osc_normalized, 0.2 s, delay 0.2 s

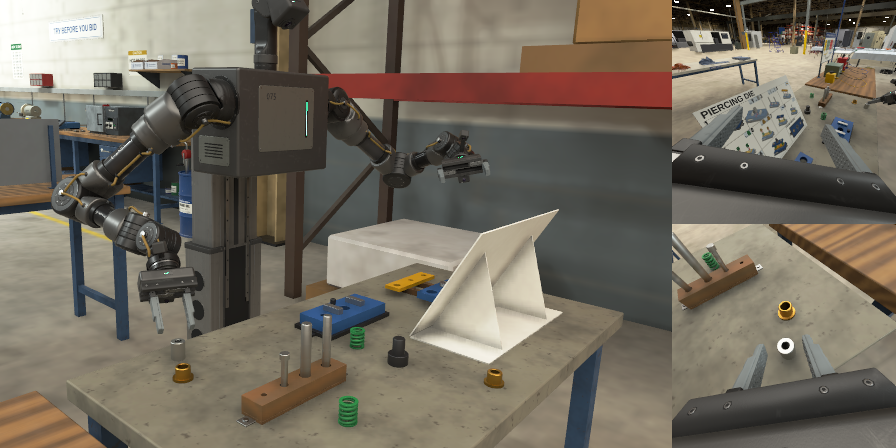R 289 -488 65, 70 -33 -64, -42 -91 1, 50. L 512 308 326, 51 -85 -16, -85 -47 -22, 110. Camera 1187 -1156 506, -59 78 -21, 79 61 4

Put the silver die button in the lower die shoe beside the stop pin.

[0.037, -0.019, -0.059, 0.009, -0.012, -0.001, 0.10, 0.000, 0.000, 0.000, 0.000, 0.000, 0.000, -1.00]
